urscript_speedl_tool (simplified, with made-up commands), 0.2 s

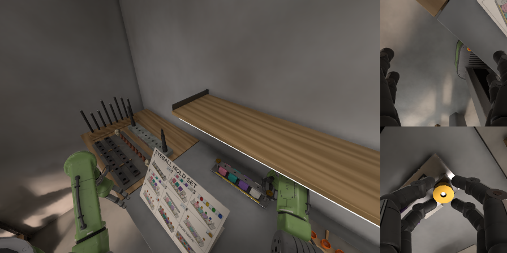R 397 657 337, 0 100 0, 10 0 -99, 20, tips 18 -18 147, 18 18 147, -18 18 147, -18 -18 147. L -353 606 277, 0 100 0, 100 0 -7, 126, tips 18 74 147, 18 -74 147, -18 -74 147, -18 74 147. Base. Camera 743, 0 59 81, 100 0 0

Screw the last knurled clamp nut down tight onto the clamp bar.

right: speedl(in_tool([0.000, -0.001, 0.003, -0.02, -0.01, -2.03]), a=5)
right: rq_move(213)
right: set_thumb([0.000, 0.000, 0.000])
right: set_index([0.000, 0.000, 0.000])
right: set_middle([0.000, 0.000, 0.000])
right: set_ring([0.000, 0.000, 0.000])
left: speedl(in_tool([0.000, 0.000, 0.000, 0.00, 0.00, 0.00]), a=5)
left: rq_move(0)
left: set_thumb([0.000, 0.000, 0.000])
left: set_index([0.000, 0.000, 0.000])
left: set_middle([0.000, 0.000, 0.000])
left: set_ring([0.000, 0.000, 0.000])
set_base([0.000, 0.000, 0.00])
